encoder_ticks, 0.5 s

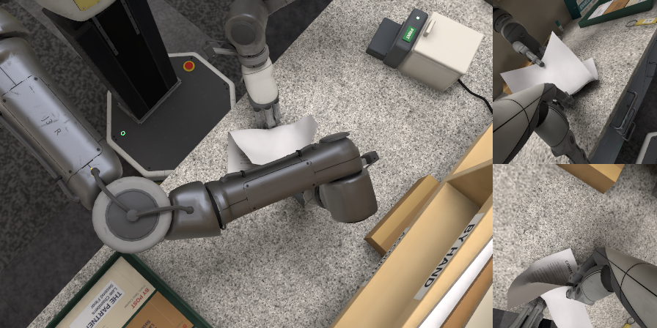R joints 71 25 -77 75 98 -90 78, 562 -20 96, -85 18 -49, 45 -22 -86, 0, tips 17 41 135, 26 54 136, 7 53 137, -11 52 131. L joints 77 36 -129 132 7 -68 121, 390 53 30, -13 6 -99, -89 42 14, 104, tips 9 10 133, 25 -112 135, 6 -112 136, -11 -113 131. Torso joints 851. Camera 623 -233 953, -15 17 -97, 75 66 -1
2857,2338,1170,2905,3167,1028,2937,0,17,41,135,26,54,136,7,53,137,-11,52,131,2928,2455,576,3554,2127,1278,3424,104,9,10,133,25,-112,135,6,-112,136,-11,-113,131,851

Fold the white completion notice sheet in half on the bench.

2873,2368,1145,3006,3101,1055,3026,0,19,58,130,23,45,132,6,47,133,-11,52,131,2941,2473,562,3607,2128,1254,3431,104,8,10,133,25,-112,135,7,-113,134,-11,-113,131,851
